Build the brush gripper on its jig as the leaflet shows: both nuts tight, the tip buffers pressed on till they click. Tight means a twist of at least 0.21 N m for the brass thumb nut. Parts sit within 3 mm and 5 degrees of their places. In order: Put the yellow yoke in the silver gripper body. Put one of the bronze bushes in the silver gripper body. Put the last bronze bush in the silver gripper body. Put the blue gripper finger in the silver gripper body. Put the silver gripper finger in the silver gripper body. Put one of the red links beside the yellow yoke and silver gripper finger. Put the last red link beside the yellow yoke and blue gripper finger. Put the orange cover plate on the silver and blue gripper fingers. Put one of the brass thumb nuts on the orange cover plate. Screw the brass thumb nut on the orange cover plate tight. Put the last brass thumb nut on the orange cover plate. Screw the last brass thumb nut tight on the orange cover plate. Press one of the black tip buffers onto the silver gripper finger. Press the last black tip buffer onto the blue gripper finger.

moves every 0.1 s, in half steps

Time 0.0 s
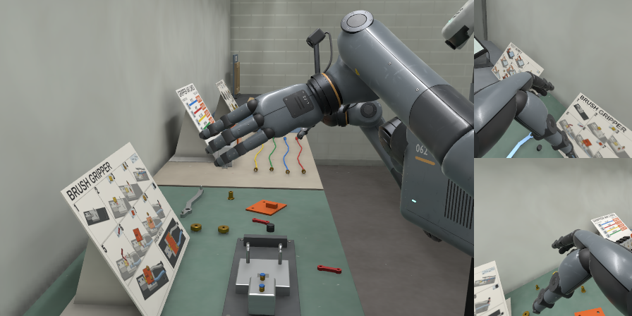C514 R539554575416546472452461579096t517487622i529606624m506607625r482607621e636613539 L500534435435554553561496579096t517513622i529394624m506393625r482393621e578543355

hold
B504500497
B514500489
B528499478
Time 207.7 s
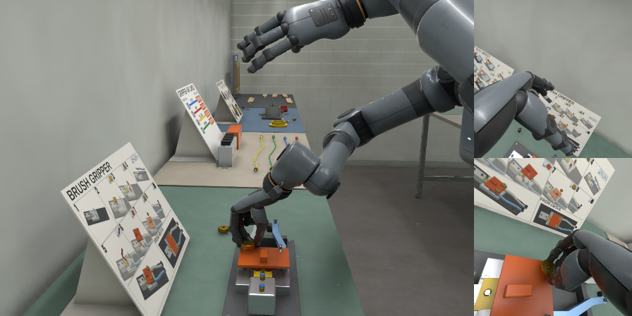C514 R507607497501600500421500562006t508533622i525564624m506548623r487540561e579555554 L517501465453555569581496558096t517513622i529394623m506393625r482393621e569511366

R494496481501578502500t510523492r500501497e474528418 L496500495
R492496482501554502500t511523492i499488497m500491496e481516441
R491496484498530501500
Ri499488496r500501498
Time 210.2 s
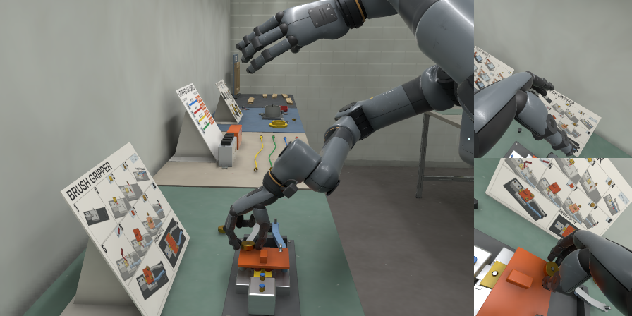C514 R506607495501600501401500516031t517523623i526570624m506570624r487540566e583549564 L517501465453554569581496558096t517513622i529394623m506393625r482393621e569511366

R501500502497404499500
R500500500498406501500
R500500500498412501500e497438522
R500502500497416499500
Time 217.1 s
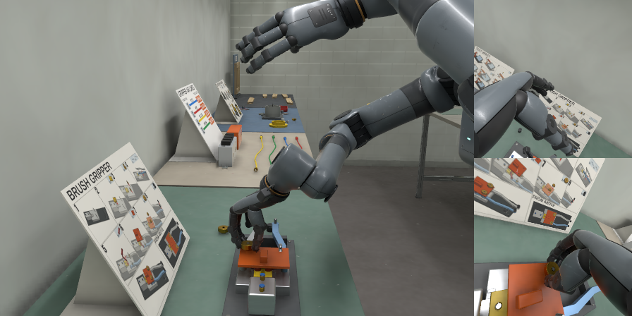C514 R506607495501600500427500569021t514527623i525564624m506565624r487542558e577554551 L516501464453554569581496558096t517513622i529394623m506393625r482393621e569511366

R501498502500540500500
R500498500501546502500
R502498499501544502500
R503498501500528500500
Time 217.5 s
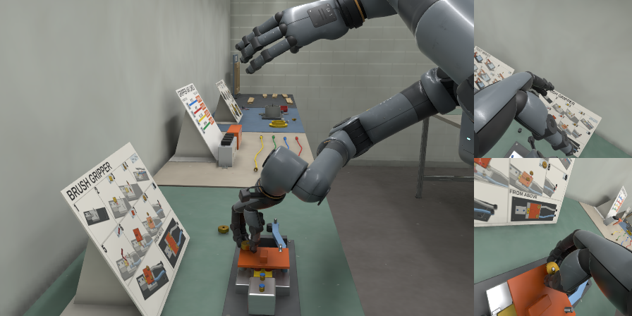C514 R506607495500600500453500588021t515527623i525564624m506565624r486542556e575558544 L516501464453554569581496558096t517513622i529394623m506393625r482393621e569511366

hold
R503498501502502499500
Rt508525492r500501500
hold
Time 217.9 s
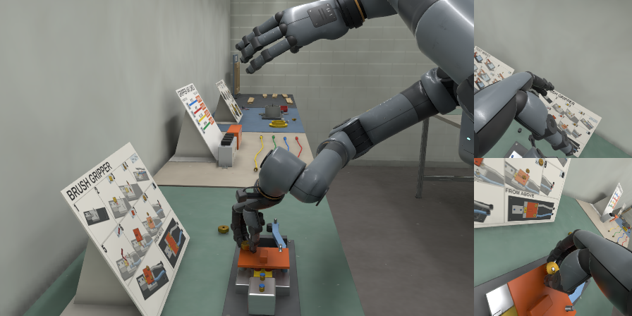C514 R506607495500600500454500589021t515527623i525564624m506565624r486543556e575558542 L516501464453554569581496558096t517513622i529394623m506393625r482393621e569511366

Rt506519495i499492498m500491497
Rt501507499i500497499m500497499r500499500
Rt499500500i500501500m500501500
Rt499499500i500501500m500501500
R502500499t500499500i500502500m500502500
Rt500498500i500502500m500502500
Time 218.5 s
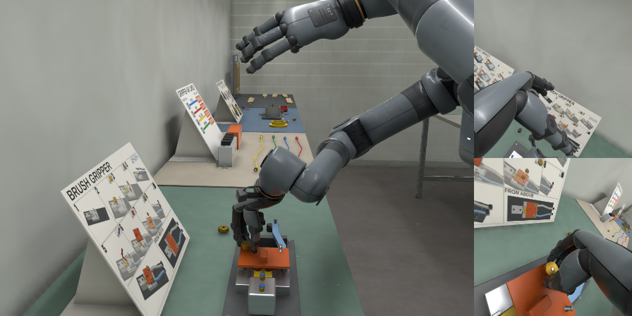C514 R506607495500600500454500589027t515524624i525567625m506567624r487542556e575558542 L516501464453554569581496558096t517513622i529394623m506393625r482393621e569511366

Rt500497500i500503500m500503500
hold
Rt500499500i500502500r500499503
Rt501500500m500501500r500499505
Rt502501500r500499505
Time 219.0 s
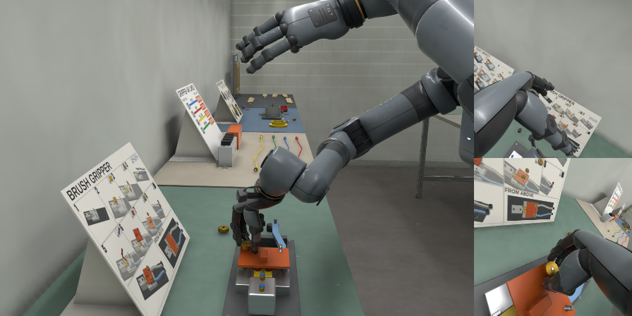C514 R506607495500600500454500589031t515522624i526570625m506569625r487541560e575558542 L516501464453554569581496558096t517513622i529394623m506393625r482393621e569511366

R499500498500498500500r500499506
R497500499500494500500r500499505
R497500499500484500500e499488517
R500500500500468500500
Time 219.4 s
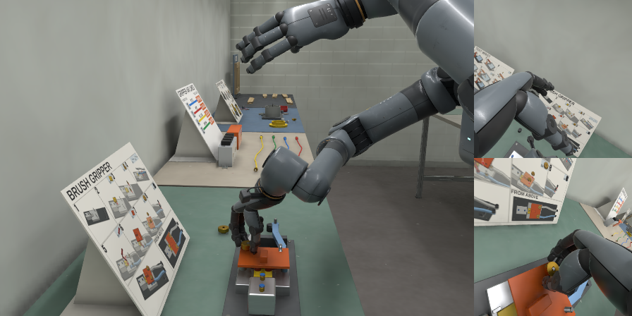C514 R506607494500600500447500585030t517523624i526570625m506570625r487540566e575557543 L516501464453554569581496558096t517513622i529394623m506393625r482393621e569511366

R501500502498440501500
R503500501497412499500
R503502501497400499500e532458586
R503502501498402501500
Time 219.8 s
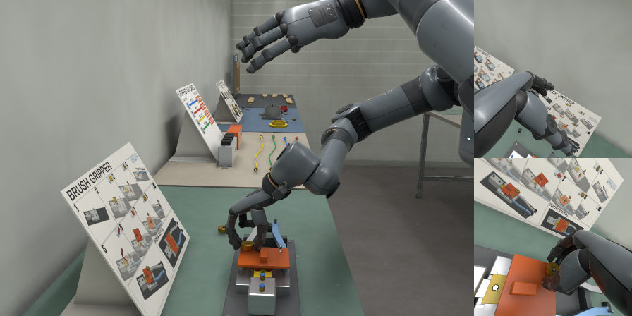C514 R506607494501600500410501545030t517523624i526570625m506570625r487540566e579551558 L516501464453554569581496558096t517513622i529394623m506393625r482393621e569511366

R503502501500424500500
R503502501500450500500
R500502500498474501500
Rt499500499
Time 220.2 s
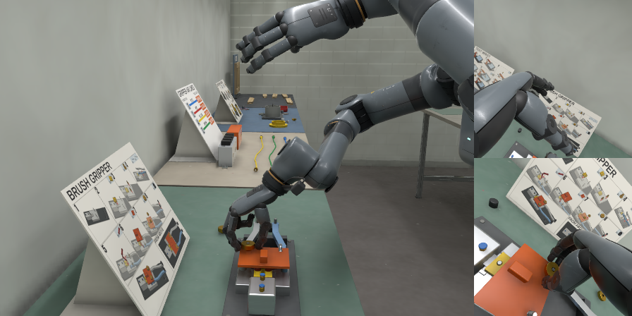C514 R506607494500600500400500504030t517523624i526570625m506570625r487540566e583546566 L516501464453554569581496558096t517513622i529394623m506393625r482393621e569511366

hold
Rt499503500i500497500m500497500r500500501
Rt500504500i499495500m500495500
R500500500i499495500m500495500
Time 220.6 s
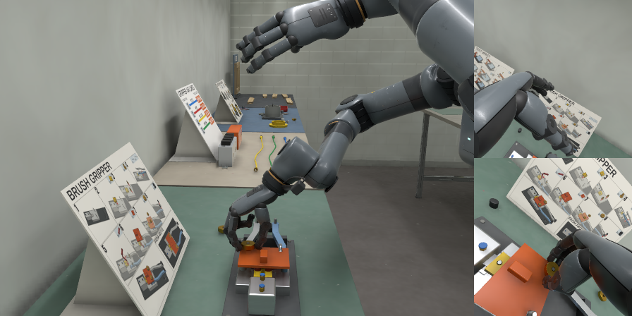C514 R507607494500600500400500505025t517525623i525566625m506567625r487540566e584546566 L517501464453554569581496558096t517513622i529394623m506393625r482393621e569511366

Rt500505500i499494500m500495500
Rt501505499i500497499m500497499
Rt502518495i499491497m500492496r500501498
Rt503530489i499486495m500487494r500500497
R500500500500502500500t504533487i499484494m500485493
R500500500500506500500i499482494m500485494r500500497
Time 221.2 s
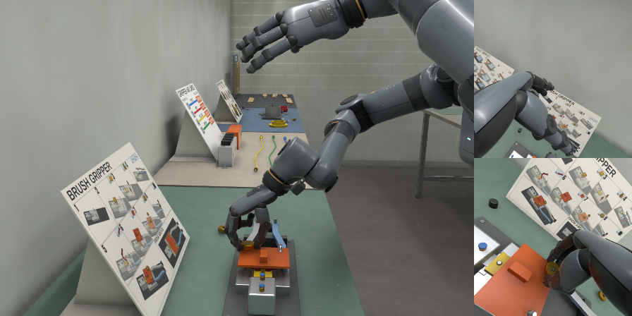C514 R507607494500600500400500505021t516527623i525565625m506565624r487540564e584546566 L517501464453554569581496558096t517513622i529394623m506393625r482393621e569511366

R500500500500516500500r500500497
R498500501502528499500m500484493r500500497e488508483
R498500501502542499500r500500497
R499500503500552500500
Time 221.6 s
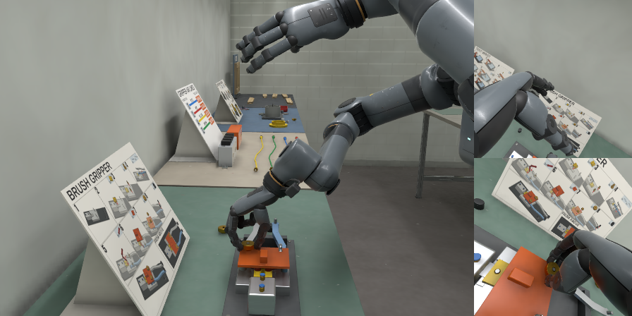C514 R506607494500600500402500520020t513527623i525563624m506565624r487540561e582549562 L516501464453554569581496558096t517513622i529394623m506393625r482393621e569511366

R499500503500552500500t509533488i499485495r500501497
R501498502502546499500e482516464
R501498502502530499500t511533487
Rm500481492r500501499
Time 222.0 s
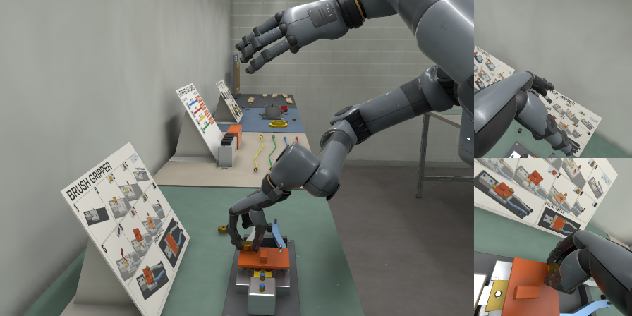C514 R506607493500600500415500553019t515528623i525561624m506566625r487541558e578552555 L516501464453554569581496559096t517513622i529394623m506393625r482393621e569511366

R504500507 L504498505
L504498505
R504500507500504500500
R502500508500516500500
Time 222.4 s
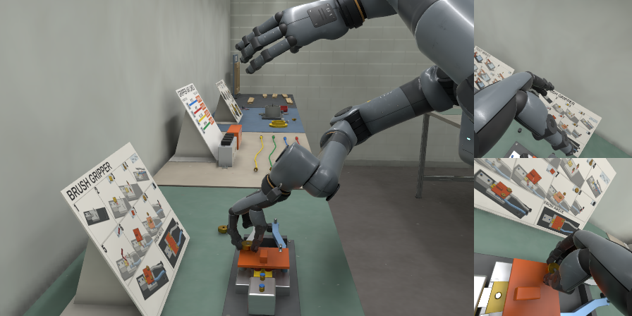C514 R506607493500600500416500554019t517528623i525561624m506566625r487542557e578553555 L516501464453554569581496558096t517513622i529394623m506393625r482393621e569511366

R502500508500532500500
R502498508502546499500
R504498507502554499500e483514455
R504498505502554499500 L503498501
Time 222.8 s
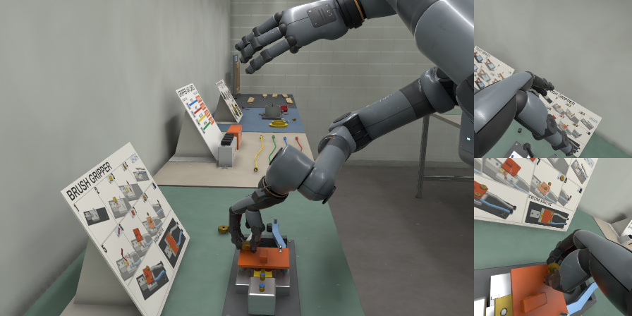C514 R505607494499600500435500576017t519530623i525560624m506567625r487542557e576556548 L516501464453554569581496559096t517513622i529394623m506393625r482393621e569511366

R506500506501546497500t503529488i499488495m500479490r500501499
R511498507499528498500
Rt497523490i499490496m500480492
R516500505502504499500
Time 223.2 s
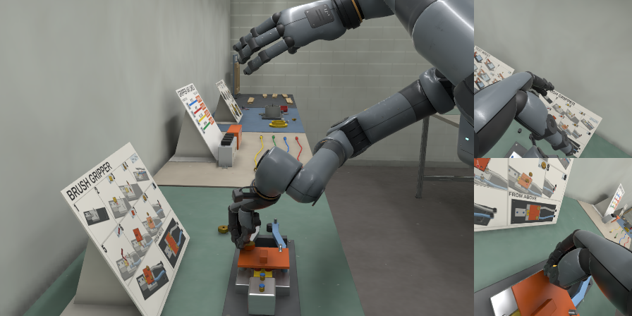C514 R504607494500600499454500589000t525543619i524554622m506565625r486543556e574557542 L515502464453555569581496558096t517513622i529394623m506393625r482393621e569511366

hold
R518500503501500497500t496518491i499489496m500480491
Rt498518492i499490496m500480492
Rt497509496i500496498m500486494r500499503
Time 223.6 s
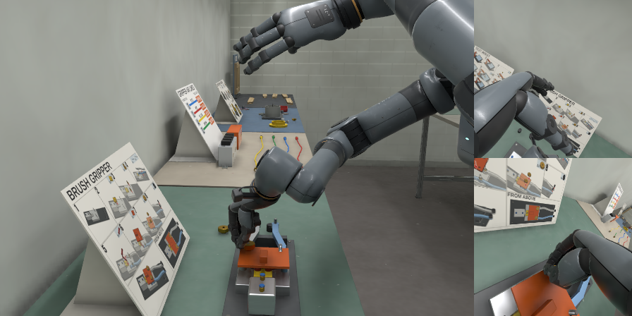C514 R504607494499600500454500589000t526543620i524554622m506564625r486543556e574557542 L515502464453555569581496558096t517513622i529394623m506393625r482393621e569511366

Rt494493502i501507501m500498498r500497506
Rt493481504i501515502m500505499r500499507
Rt492478504i501514502m500507499r500498507
Rt489475504i501510501m500507500r500499505
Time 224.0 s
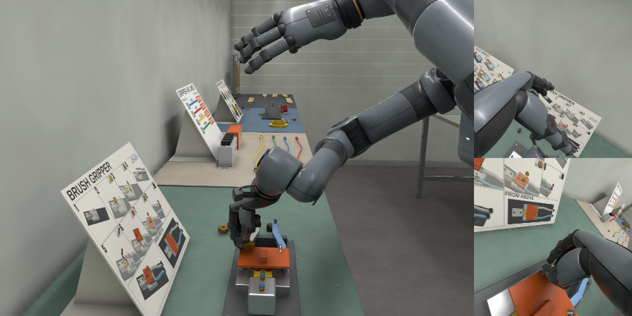C514 R504607495499600500455500590011t529540620i525567624m506568624r487541563e574557542 L516501465453555569581496558096t517513622i529394623m506393625r482393621e569511366

Rt486473503m500503500
Rt484471503i500501500
R518502490t482470503
Rt480469502 L509496495
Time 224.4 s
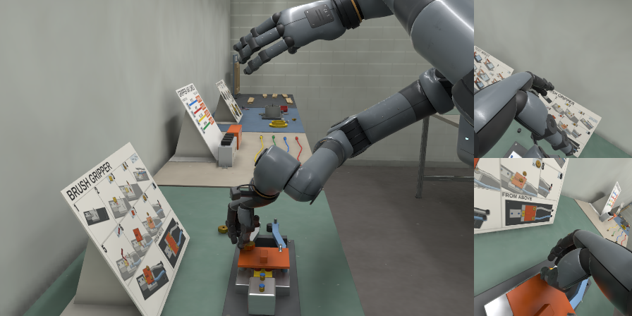C514 R504607496499600500456500590020t528535620i526571624m506571624r487540566e574557542 L515502465453555569581496558096t517513622i529394623m506393625r482393621e569511366

R521504487t479467501
Rt484484499
Rt499504500
R504500499t499506500 L499500504
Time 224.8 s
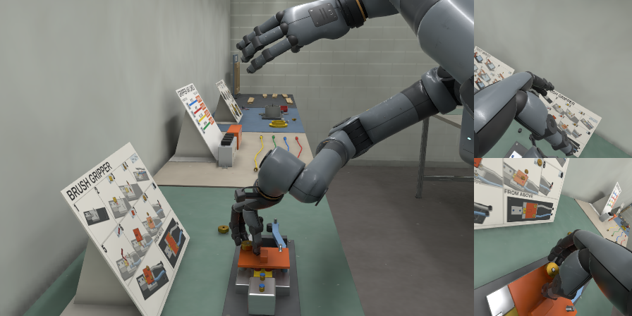C514 R506607495500600500456500590042t513512623i526571625m506571624r487540566e574558542 L516501464453554569581496558096t517513622i529394623m506393625r482393621e569511365

Rt501508500
R502498499t502508500
Rt503506500
R497500499500496500500t503502500m500499500
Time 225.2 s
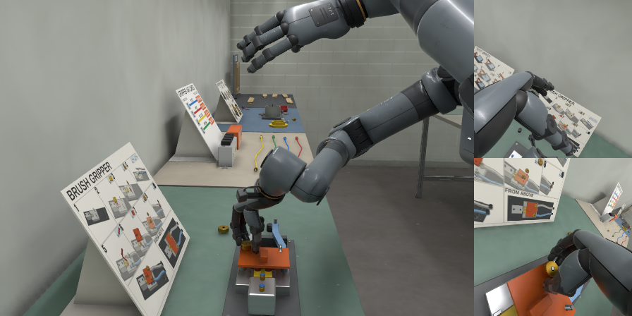C514 R506607495500600500454500589033t514521623i526571625m506571624r487540566e574558542 L517501464453554569581496558096t517513622i529394623m506393625r482393621e569511366

R500500500500484500500t503502500i500499500
R503500503498466501500t502506499i500496499m500497499r500501499
R503500503498438501500t501502500i500499500m500499500r500501500
R503502501500416500500t500500501i500501500r500500501e523464577
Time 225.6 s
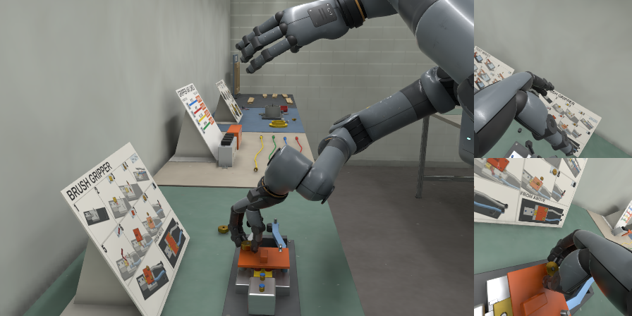C514 R506607494500600500433500574027t517525623i525568624m506569624r487540566e577556549 L516501464453554569581496558096t517513622i529394623m506393625r482393621e569511366

R501500502500426500500t500498501m500501501
R501500502497450499500
R500502500497476499500
R500500500500492500500
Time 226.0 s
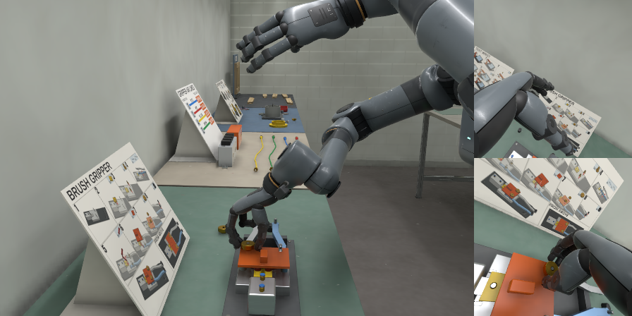C514 R506607495500600500409500542030t517524624i526570624m506570625r487540567e580551559 L516501465453554569581496558096t517513622i529394623m506393625r482393621e569511366

hold
Rt500504500i500498501m500497500 L500500500
Rt500506500i500496501m500495500
Rt500506500i500495500m500494500
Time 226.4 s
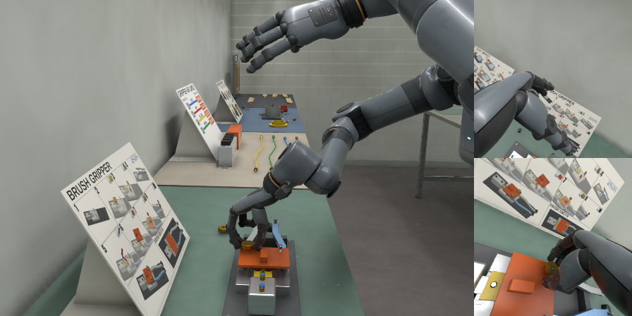C514 R507607495500600500409500542027t517525624i525569625m506568625r487540567e580551559 L516501464453554569581496558096t517513622i529394623m506393625r482393621e569511366

Rt500501500i499493500m500494500
Rt500504499i500497499m500499499
R500502500t501517495i499492497m500494497r500500498
Rt503530489i499487495m500489494r500500497
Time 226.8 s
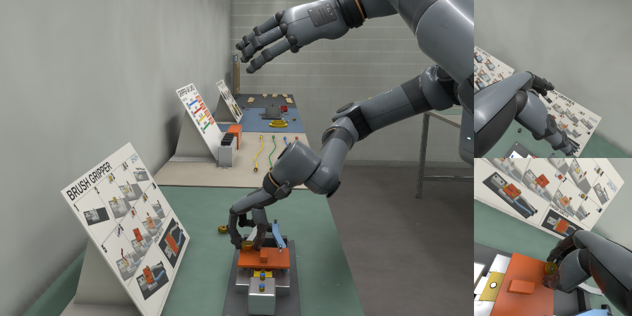C514 R506607495500600500409500542023t517526624i525566625m506565624r487540567e580551559 L516501464453554569581496558096t517513622i529394623m506393625r482393621e569511366

Rt504537484i499482494m500484493
Rt504535485r500500497
Rr500500497
Rt504534486r500500497
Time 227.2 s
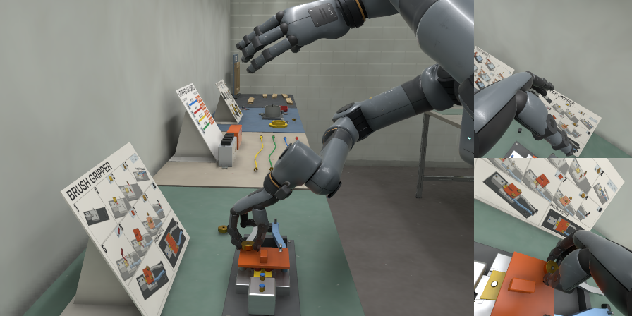C514 R507607495500600500409500542020t517529623i525566625m506564624r487540563e580551559 L517501464453554569581496558096t517513622i529394623m506393625r482393621e569511366

R498500501500502500500r500500497
R498500501500506500500
R498500501500516500500r500501497
R498500501500526500500
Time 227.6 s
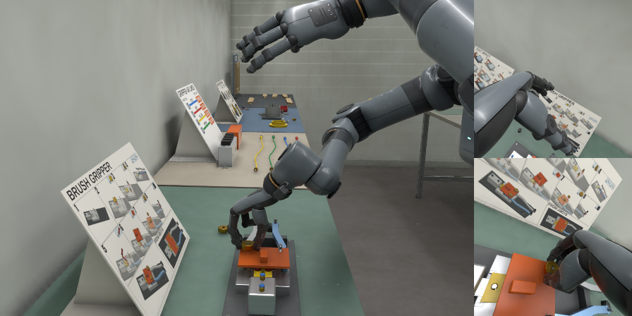C514 R507607495500600500412500547020t516528623i525565625m506564624r487540559e580552558 L517501464453554569581496558096t517513622i529394623m506393625r482393621e569511366

R499500503500530500500
R501500502500528500500r500501499
R501500502500518500500
Rt509534486r500501499
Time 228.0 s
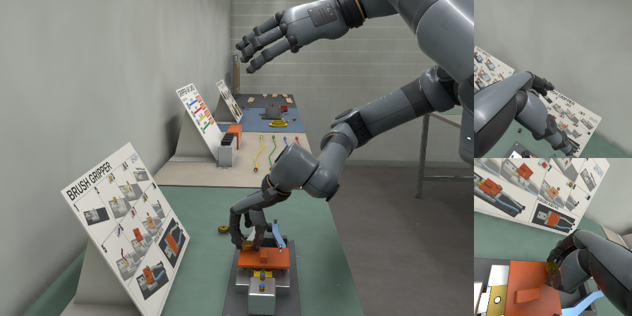C514 R506607494500600500422500562020t512529623i525565625m506565625r487542557e578554553 L516501464453554569581496558096t517513622i529394623m506393625r482393621e569511366

hold
hold
R501500502502516499500t511534485m500483492r500501499e492500488
R501498502502530499500
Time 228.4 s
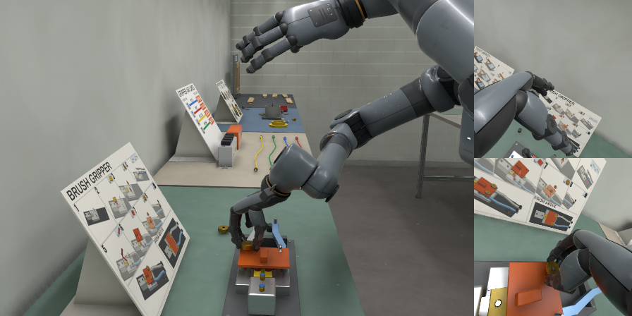C514 R506607494500600500426500568020t514528623i525565625m506565624r486543556e577554552 L516501464453554569581496558096t517513622i529394623m506393625r482393621e569511366

R501498502500524500500
hold
hold
R501498502500516500500
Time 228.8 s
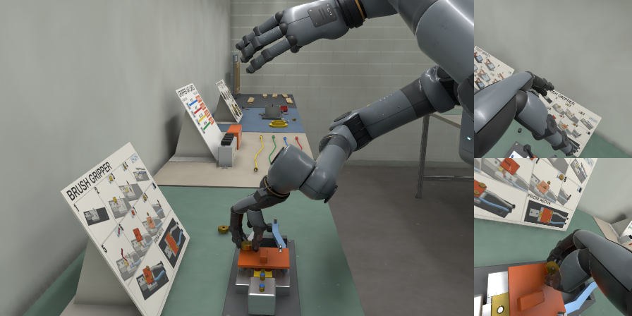C514 R506607494500600500432500573020t514528623i525565625m506565624r486543556e577555550 L516501464453554569581496558096t517513622i529394623m506393625r482393621e569511366

R501498502500530500500
R501498502502524499500t511535485
R503498501
hold
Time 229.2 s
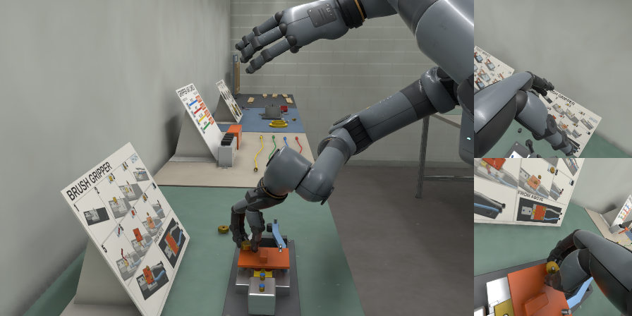C514 R506607495500600500442500581020t514528623i525565625m506565624r486543556e576557546 L516501464453554569581496558096t517513622i529394623m506393625r482393621e569511366

hold
Rt506519495i499491498m500491497
Rt499500500i500499500m500500501
Rt500499500i500501500m500501500
Rt500499500i500501500m500502500
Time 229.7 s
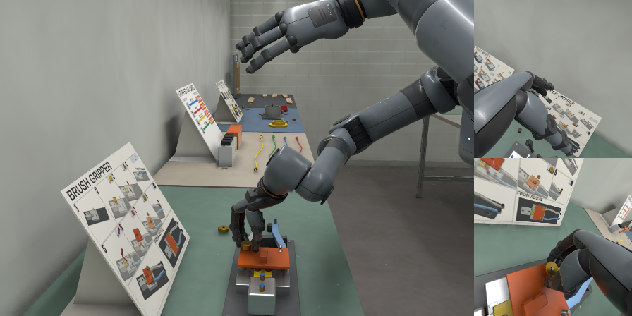C514 R506607495500600501442500582025t514525624i525567625m506566625r486543556e576557546 L516501464453554569581496558096t517513622i529394623m506393625r482393621e569511366

Rt501499499i500502499m500502499
Rt500499499i500502499m500503499
Rt501496500i500505500m500504500r500498504
Rt502497500m500503500r500497506
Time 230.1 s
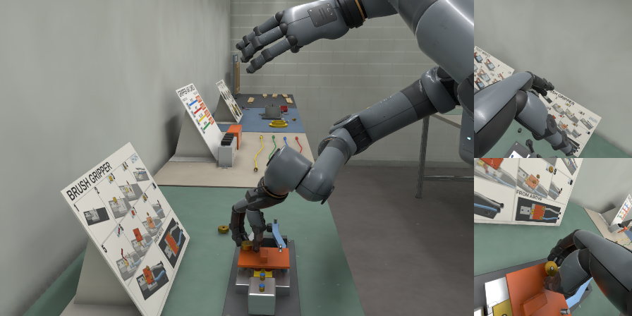C514 R507607495500600500442500582029t514524623i526569624m506569624r486542557e576557546 L516501464453554569581496558096t517513622i529394623m506393625r482393621e569511366

Rt502499500i500501500r500498507
R500500500r500499506
Rt501501500i500499500r500500504
Rr500500503
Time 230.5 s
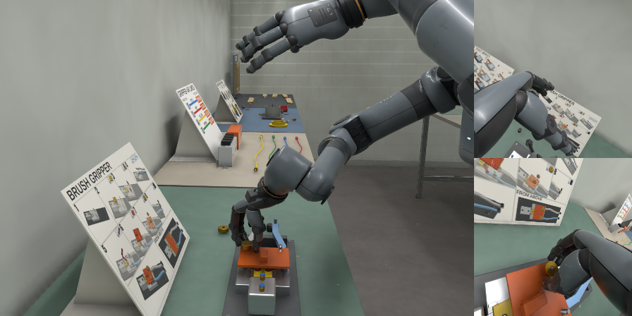C514 R507607495500600500442500582032t517523623i526571625m506571624r487540566e576557546 L516501464453554569581496558096t517513622i529394623m506393625r482393621e569511366

hold
R500490500t500495500i500505500m500505500
R500474500498500501500
R499464509498498507500
R497464524497496518500e511484541
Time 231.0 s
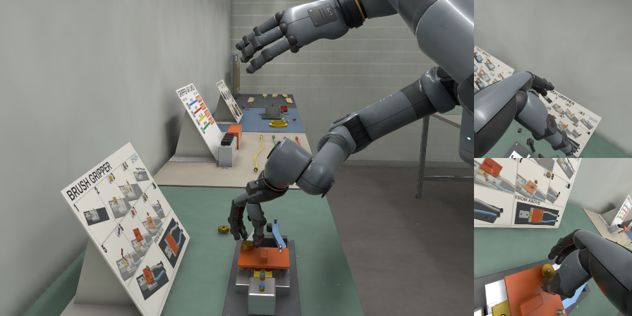C514 R506602495498600500442499581040t517519623i526575625m506575624r487540566e576556548 L516501464453554569581496558096t517513622i529394623m506393625r482393621e569511366

R494472542497492528500
R492482555498490532500
R490490566500486534500
R486496574506482532500
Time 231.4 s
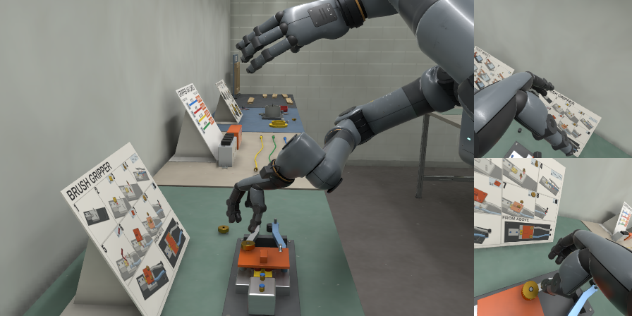C514 R504598506476597498437486577041t517518623i526576625m506576624r487540566e583553562 L516501464453554569581496558096t517513622i529394623m506393625r482393621e569511366

R486500580510478526500
R483502585514474519500e550460564
R480502588516472512500e546450559
R478502589518470505500e541448550
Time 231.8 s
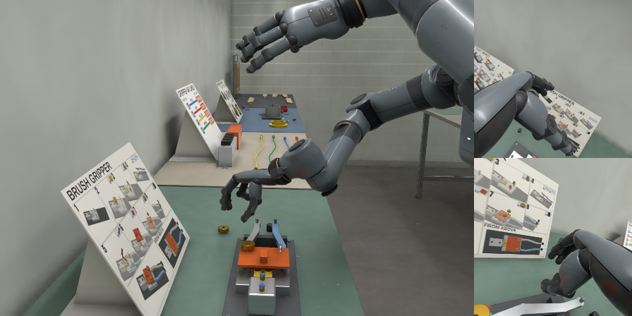C514 R500597524462593502427469561041t517518623i526576625m506576624r487540566e594545575 L516501464453554569581496558096t517513622i529394623m506393625r482393621e569511366

R478502589518470498500e539448542
R478504589518470490500e532446534
R478508587513472483500
R478516581509478476500
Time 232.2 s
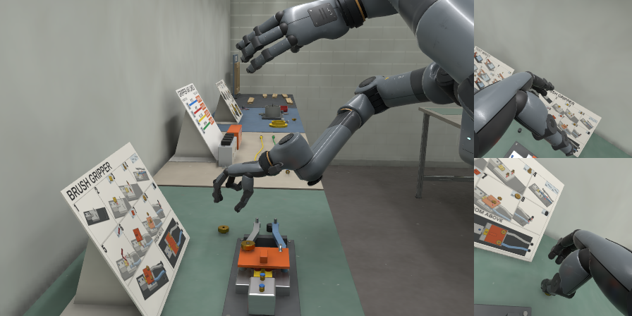C514 R496599543467594506414468539041t517518623i526576625m506576624r487540566e601534583 L516501464453554569581496558096t517513622i529394623m506393625r482393621e569511366

R480528567503482470500
R483540552498486467500
R486544536496490468500
R492542520495492470500
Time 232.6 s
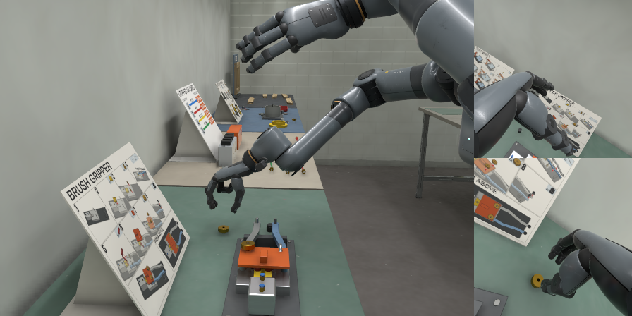C514 R493607555490599503405489529041t517518623i526576625m506576624r487540566e598530582 L516501464453554569581496558096t517513622i529394623m506393625r482393621e569511366

R496534508495494478500
R498528501496496489500
R500520500
hold
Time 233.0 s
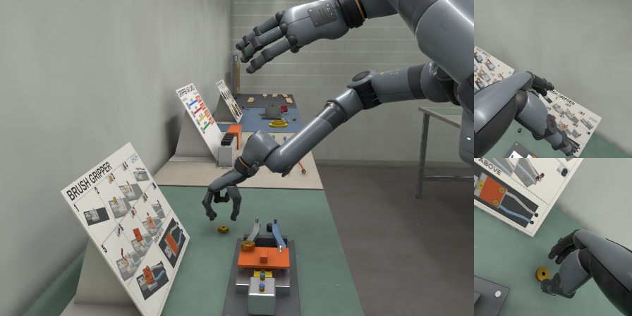C514 R492613556500600500404500526041t517518623i526576625m506576624r487540566e594531580 L516501464453554569581496558096t517513622i529394623m506393625r482393621e569511366

R502502499
hold
hold
R501506502
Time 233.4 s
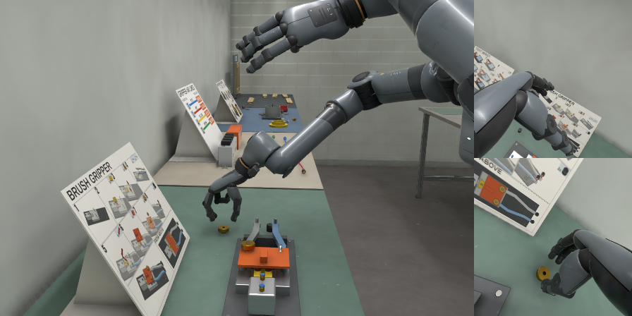C514 R492613556500600500404500526041t517518623i526576625m506576624r487540566e594531580 L516501464453554569581496558096t517513622i529394623m506393625r482393621e569511366

R501512502
R500518500
R500522500
R502522499e494506496
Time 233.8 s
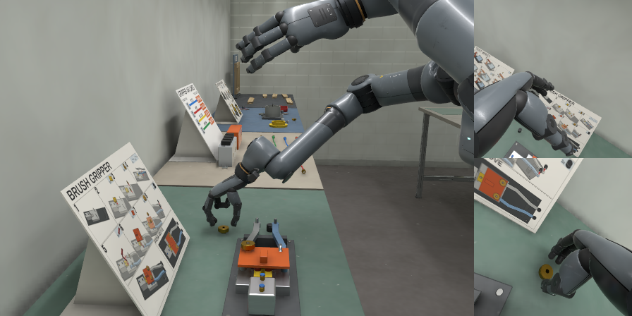C514 R492618556500600500404500526041t517518623i526576625m506576624r487540566e594534579 L516501464453554569581496558096t517513622i529394623m506393625r482393621e569511366

R502520499
R500516500
R500516500
R500510500
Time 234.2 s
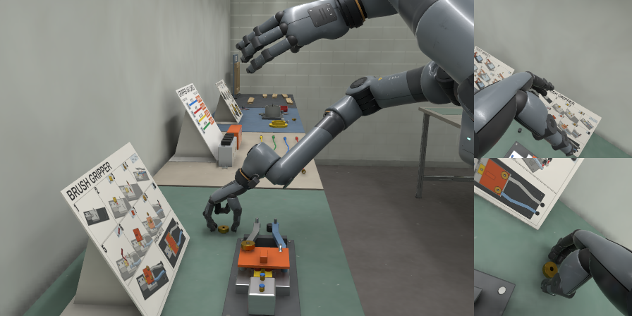C514 R492621557500600500404500527041t517518623i526576625m506576624r487540566e593535578 L516501464453554569581496558096t517513622i529394623m506393625r482393621e569511366

R500508500
hold
hold
Rt500503500i500497500m500498500
Rt500505500i500495500m500496500
